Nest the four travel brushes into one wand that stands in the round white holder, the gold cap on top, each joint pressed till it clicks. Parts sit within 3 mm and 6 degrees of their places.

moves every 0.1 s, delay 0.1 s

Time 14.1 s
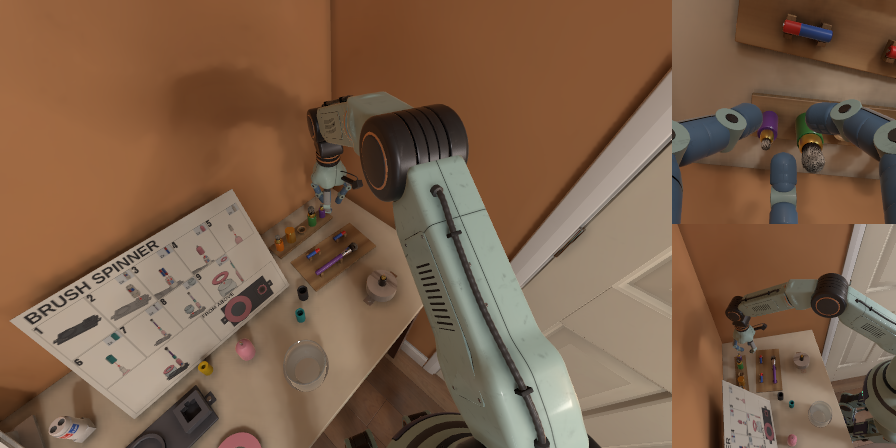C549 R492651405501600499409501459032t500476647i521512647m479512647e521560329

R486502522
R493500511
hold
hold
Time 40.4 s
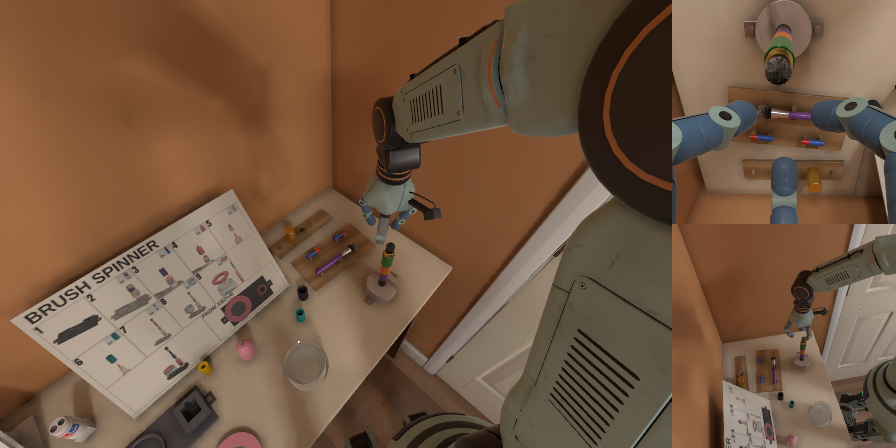C549 R520618354499600504404501471040t500472646i524514647m476514647e542511280

R456518526506500503500
R457523526505500503500
R458525526503500503500
R459527525
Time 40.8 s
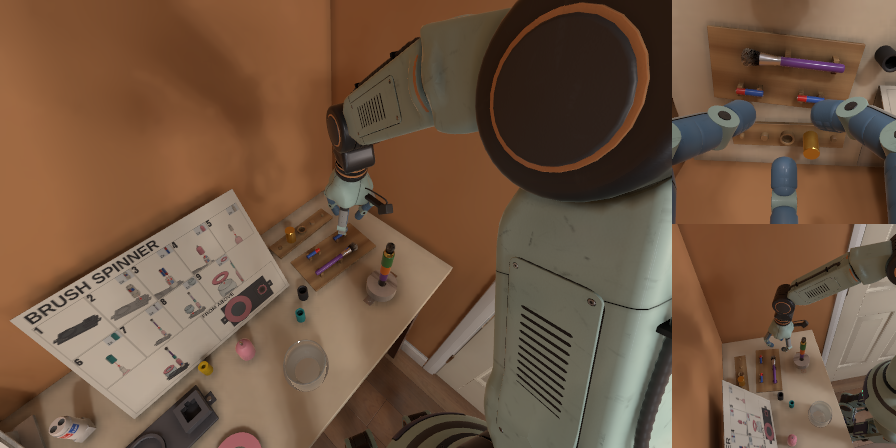C549 R501627365496599510404499471040t500472646i524514647m476514647e533517293

R459528526500500501500
R459528525498500500500
R460529525496500499500
R460529525495500498500
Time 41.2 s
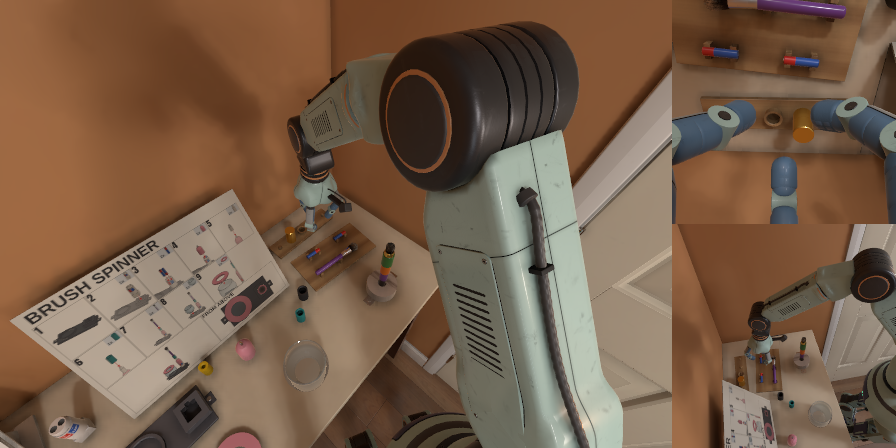C549 R483639376497600506404499471040t500472646i524514647m476514647e521531307

R461529525495500498500
R463527523496500498500
R472521518
R481515512
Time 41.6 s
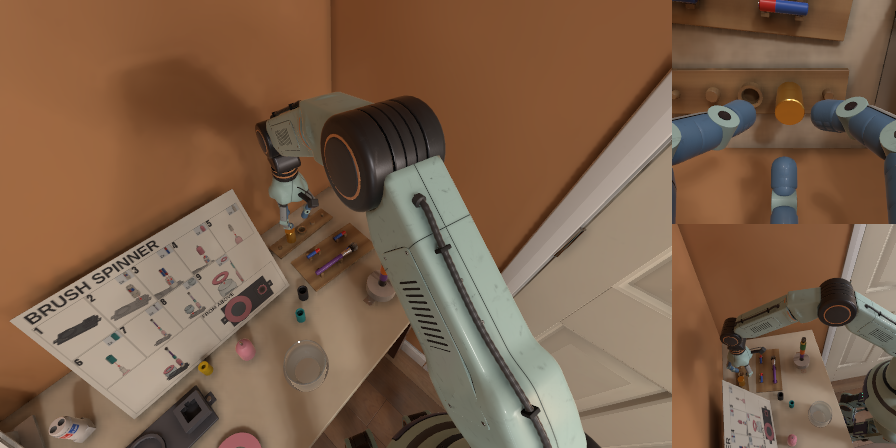C550 R468650385501600500404501471040t500472646i524514647m476514647e510551319

R491507505500500501500
hold
R500500501
hold
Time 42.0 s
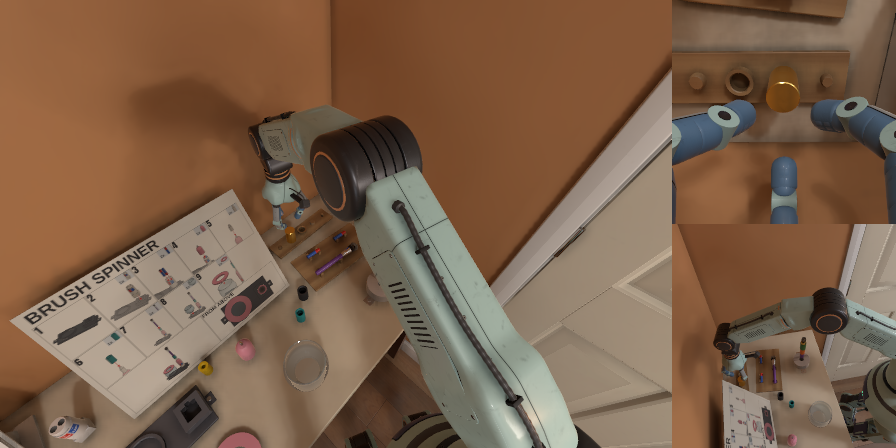C549 R465651387500600500404500471040t500472646i524514647m476514647e509555320

R500501500
R501506500
R501512500
R501521500
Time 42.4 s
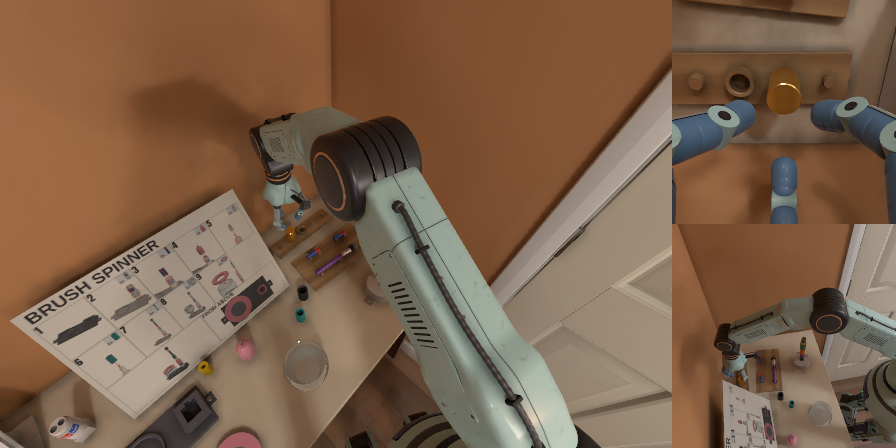C549 R466654387500600500404500471040t500472646i524514647m476514647e508556321

R500526500
R500526500
R500522500t500505500i495498500m505497500
R501516499
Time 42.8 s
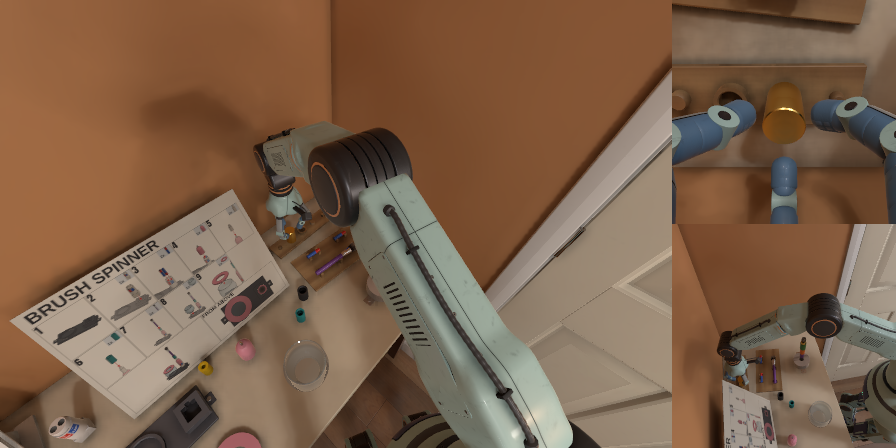C549 R466665387500600500404500471038t500473646i523513647m477514647e507561323

R501512499i495497500m505497500
R500506500t500505500i495497500m505497500
Ri496497500m505497500
R500500500t500504500i495497500m505497500
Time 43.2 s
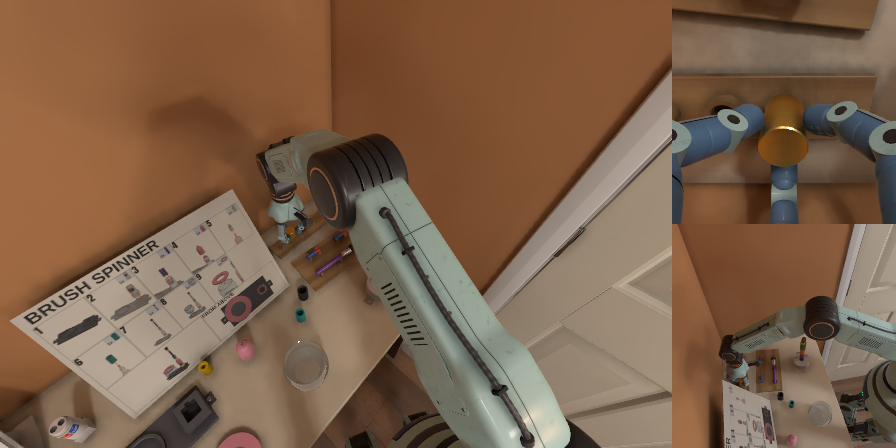C549 R466668387500600500404500471027t500478647i518511647m482511647e507563323

Rt500502499i496497498m505497498
Rt500508497i489494494m512493494
Rt500513493i482490489m519489488
R500499500t500515493i480490489m520489488
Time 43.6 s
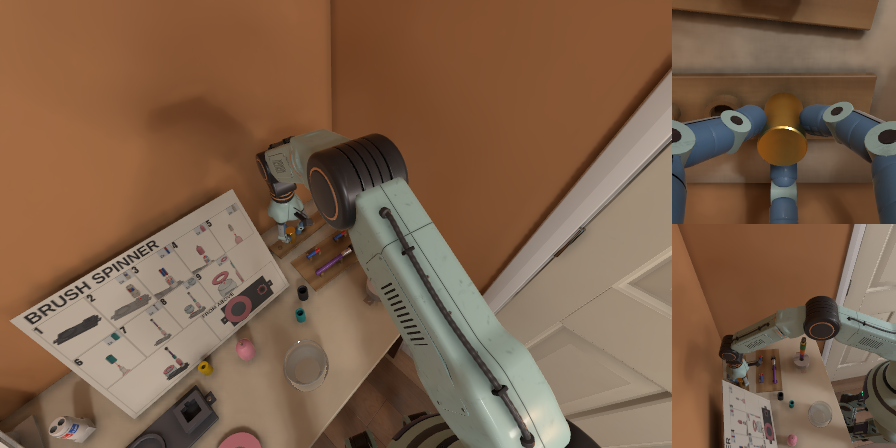C549 R466668387500600500404500471024t500479646i517509646m483509647e507563323

R500492500i481490489
R500482500
R500469500
R502459499i481491490
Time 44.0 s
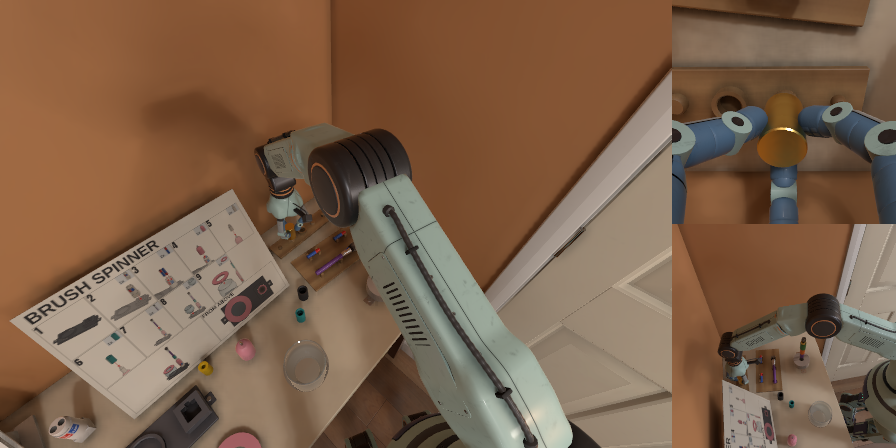C549 R466660387500600500404500471023t500480646i517509646m483510647e508558322

R510454494
R519455488501500500500
R530461482503500502500
R538469477505500503500
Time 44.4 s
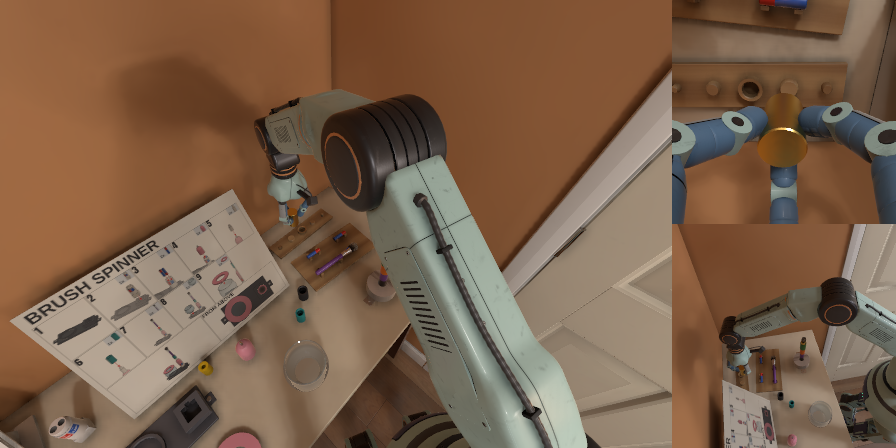C549 R474642382498600503404499471023t500480646i517509646m483510647e515541314

R541474474506499502500
R541475474505500502500
R540476474503500501500
R542477474
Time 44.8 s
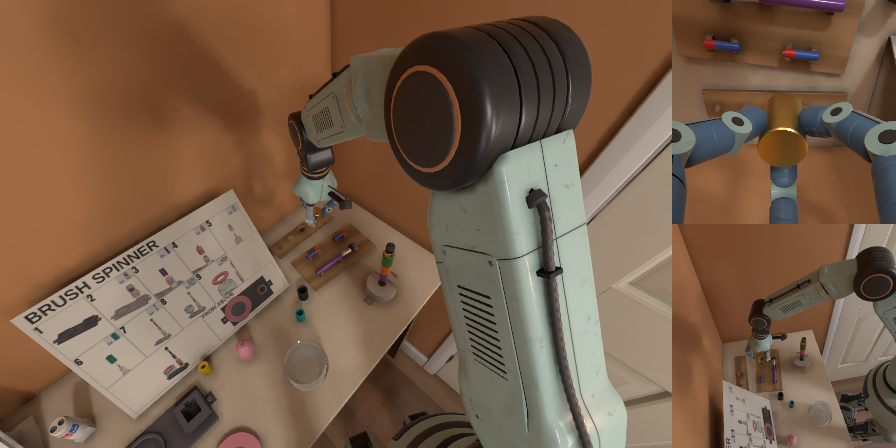C549 R492631371494599511404498471023t500480646i517509646m483510647e528522299

R542478474
R542479474499500498500
R543481474496500497500
R543483474493500496500
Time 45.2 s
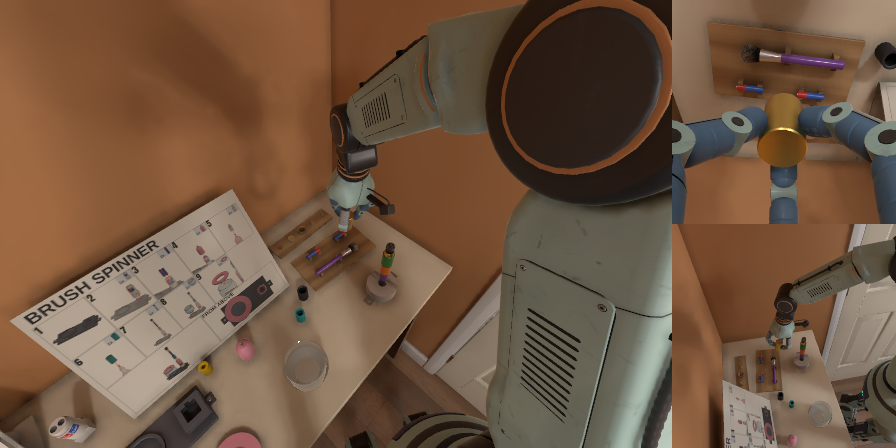C549 R510622359496599510404499471023t500480646i517509646m483510647e539513285

R543487475492500496500
R541490476493500497500
R532494481495500498500
R521497487
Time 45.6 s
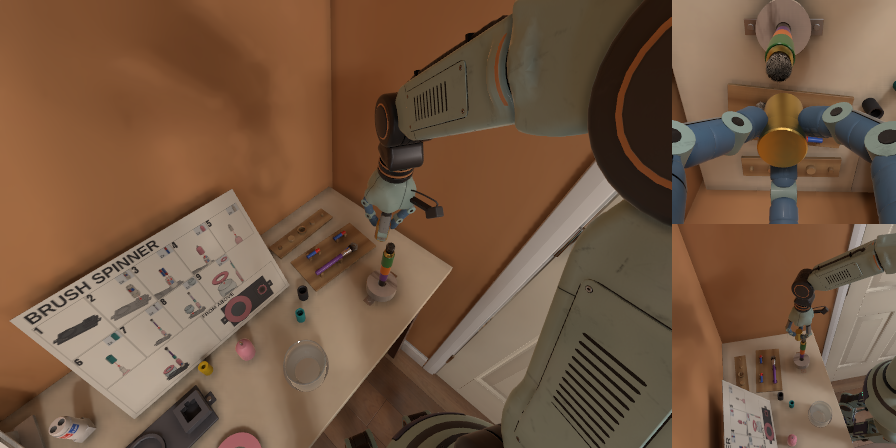C549 R527617349499600501404500471023t500480646i517509646m483510647e544509276

R510499495
R503500499499500499500
hold
hold
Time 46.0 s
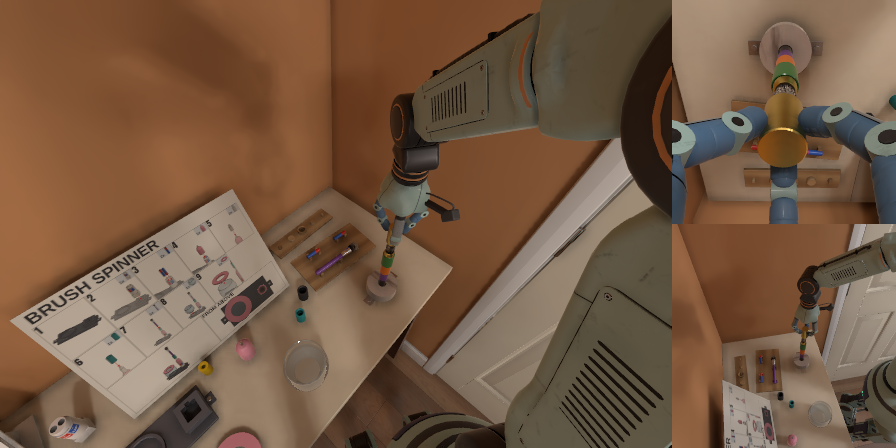C549 R530617347500600500404500470023t500480646i517509646m483510647e545509275

R499506500t500517491i477490487m523486485
R499513500t500526485i468484476m532481474
R499518501t500527484i466483474m534480472
R499519500
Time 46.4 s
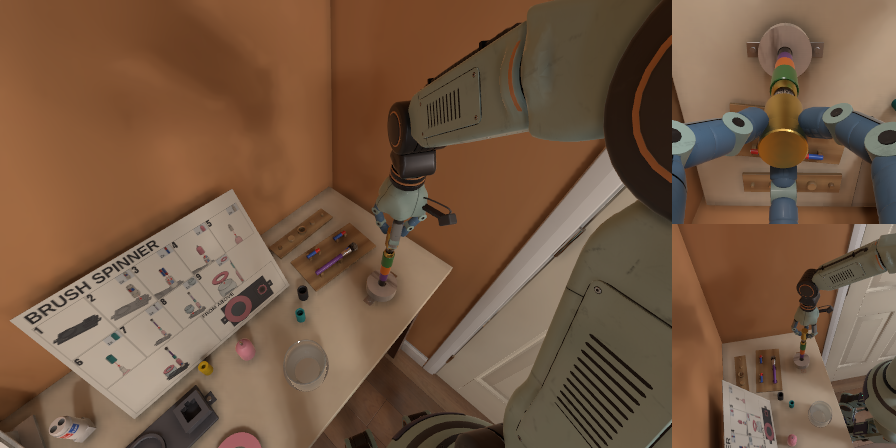C549 R530622348500600500404500471022t500481645i516509646m483509646e544510278

R500517500i467482475
R500515499
R500512499
R500510500
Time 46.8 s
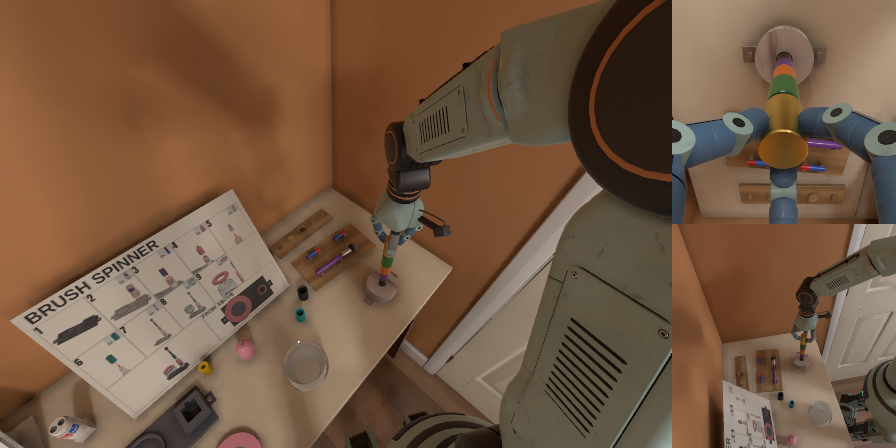C549 R530629347500600500404500471022t500481645i516509646m483509646e543511282

R500510500
R500511499
R500511499
R500509499i467481475m534481474
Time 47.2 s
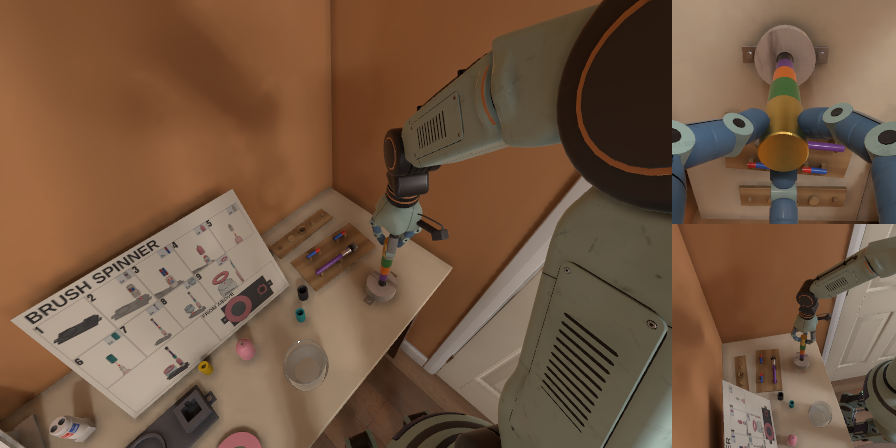C549 R530630348500600501404500471021t500481645i516509645m483510646e543512283

R501505499
R501500500
R500496500
R500493500
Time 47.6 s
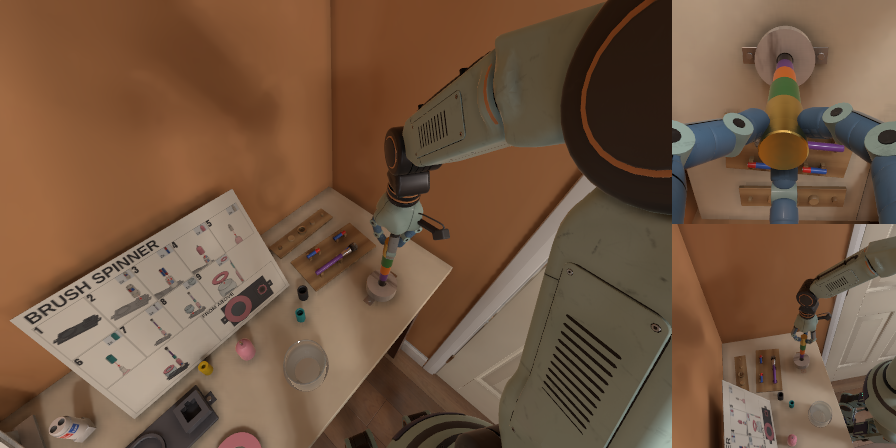C549 R530629347500600500404500471022t500481645i516509646m483510646e543511282

R500494500
hold
R500499500
hold
R500500500
R500504500
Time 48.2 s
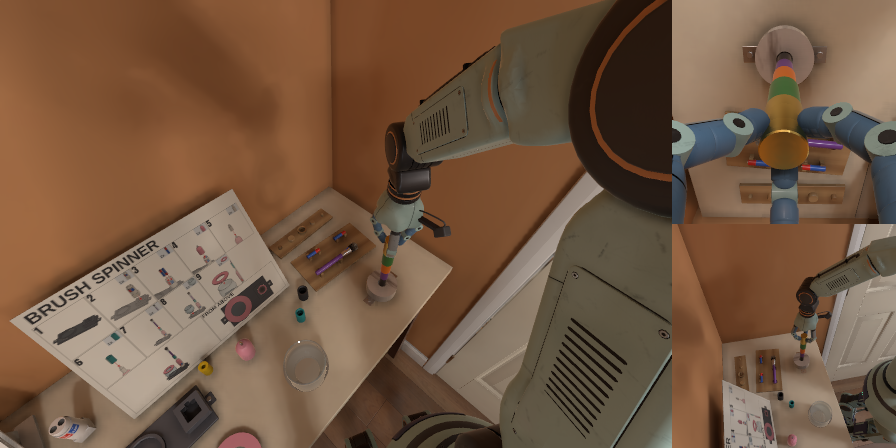C549 R530628347500600500404500471022t500481645i516509646m483510646e543511281

R500507500t500520490i473485482m527484482
R500505500t500507497i490494495m510494495
Rt500499500i501500500m499500500
Rt500497500i503502500m498502500
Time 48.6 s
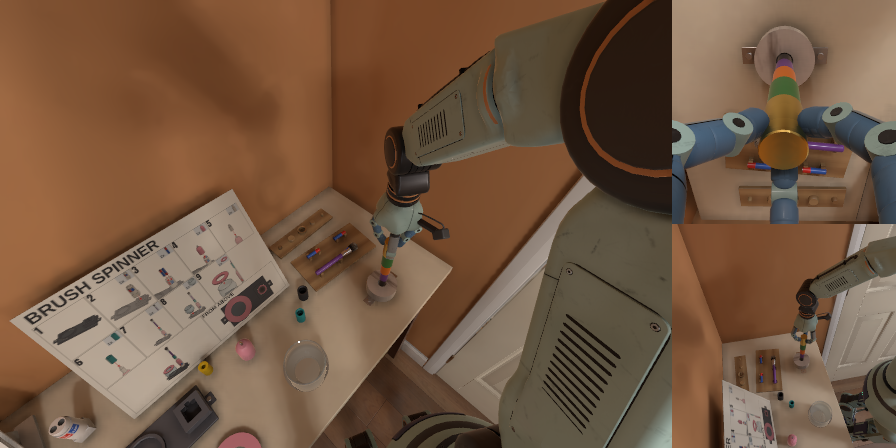C549 R530629347500600500404500471023t500480645i517509646m483510646e543511282

hold
Rm499501500
R500499500t500495500i505503500m494503500
R500493500t500482501i516509501m484509500
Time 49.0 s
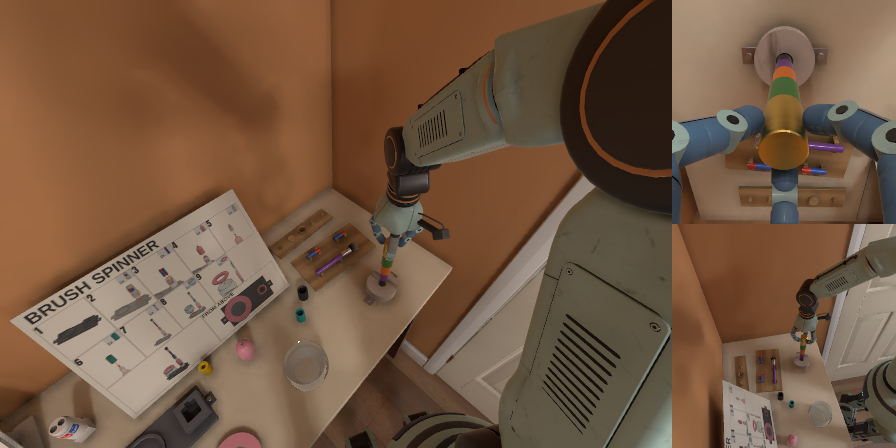C549 R530629347500600500404500471030t500477645i520511646m480512646e543511282

R500485500t500481501i517510501m483509500
R500476500505500501500
R500468499509500502500t500493500
R500464498511500502500i503502500
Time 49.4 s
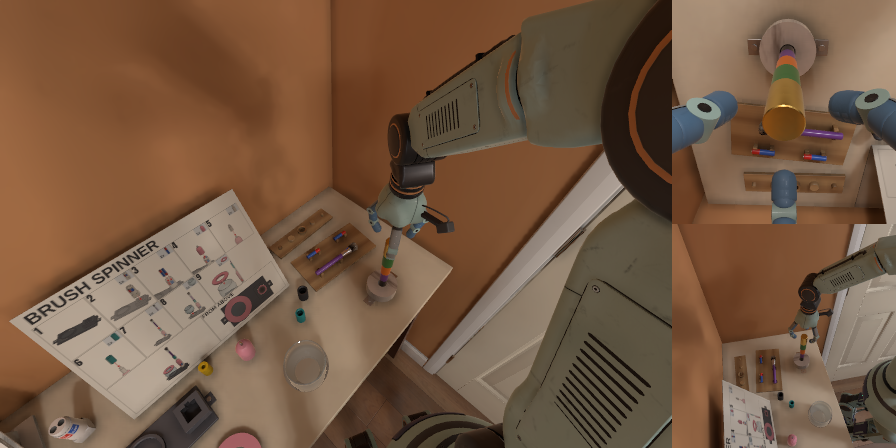C550 R530619347499600507404501471067t500458646i536520647m464521646e545508273

R500465499511500502500
R500472499511500503500
R500481499510500503500
R500490500506500501500
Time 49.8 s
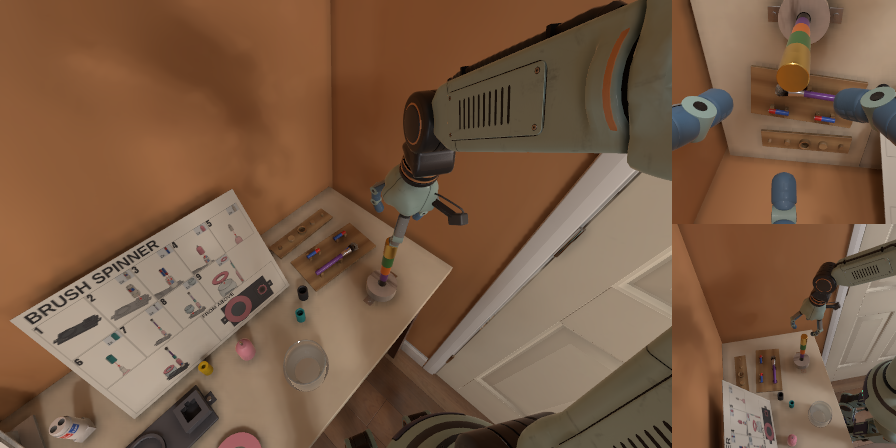C549 R530607347495597524404502471069t500457646i537521647m463521646e548505258

R500498500502500500500
hold
hold
hold
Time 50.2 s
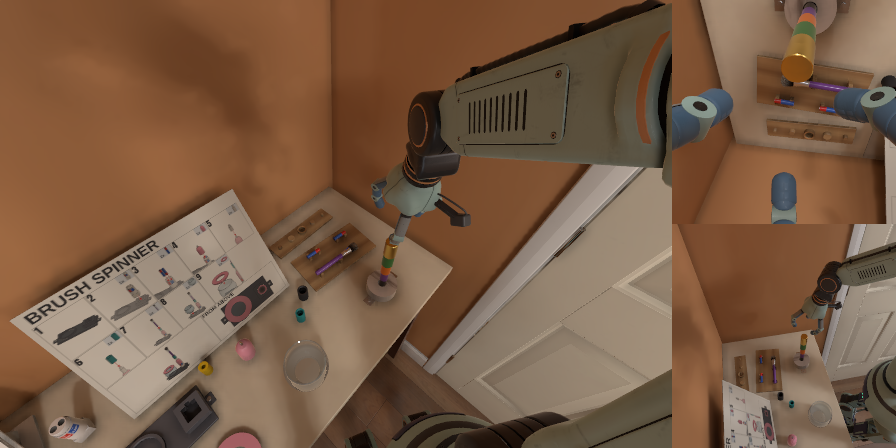C549 R530607347495597525404502471069t500457646i537521647m463521646e548505257

hold
hold
hold
hold
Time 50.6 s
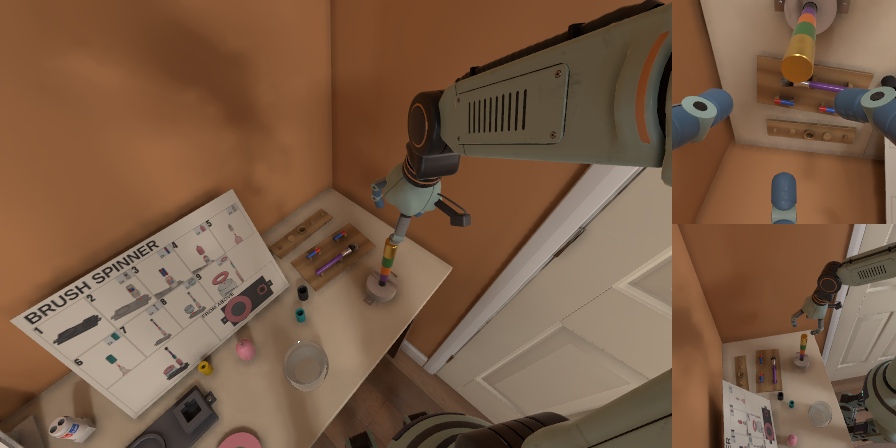C549 R530607347495597525404502471069t500457646i537521647m463521646e548505257

hold
hold
hold
hold
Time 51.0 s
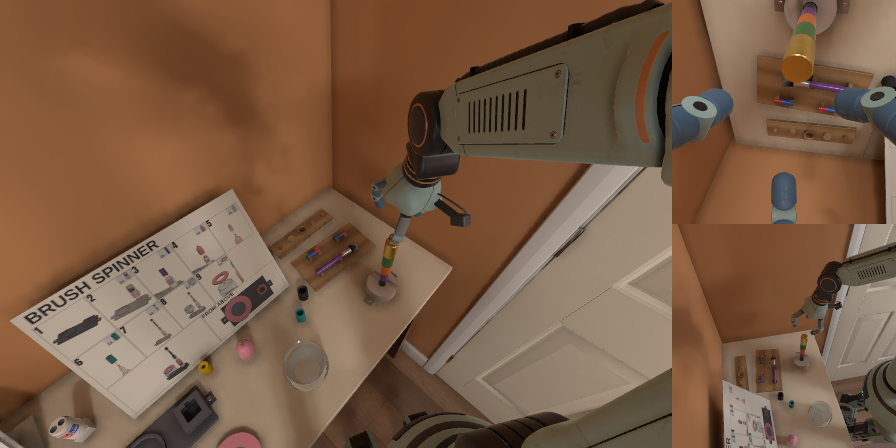C549 R530607347495597525404502471069t500457646i537521647m463521646e548505257

done
